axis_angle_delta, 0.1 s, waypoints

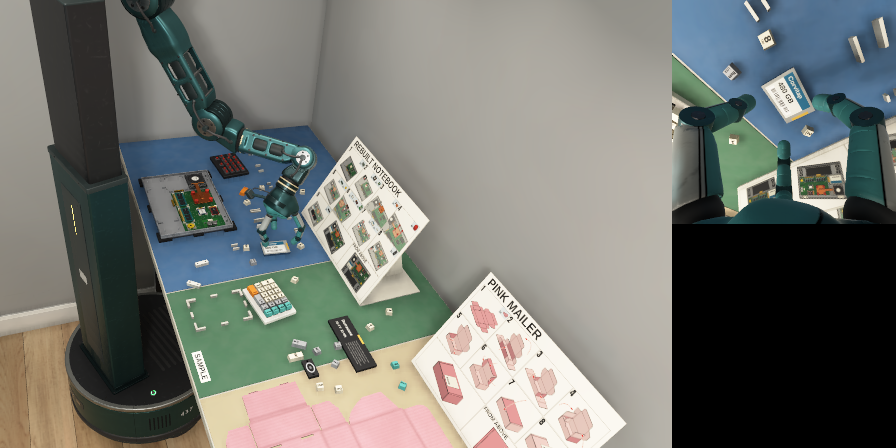R 252 -351 60, 0 0 -100, 100 9 -1, 76, tips 0 -46 152, 40 23 153, -40 23 153. Base. Camera -629 -1334 1139, 60 52 -61, 73 -67 14

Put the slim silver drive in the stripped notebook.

position: 0.2 0.0 0.0; rotation: 0.17 -0.28 0.94 0.8; gripper: 7.6; thumb: 0.0 0.0 0.0; index: 0.0 0.0 0.0; middle: 0.0 0.0 0.0
base: 0.1 0.0 0.0
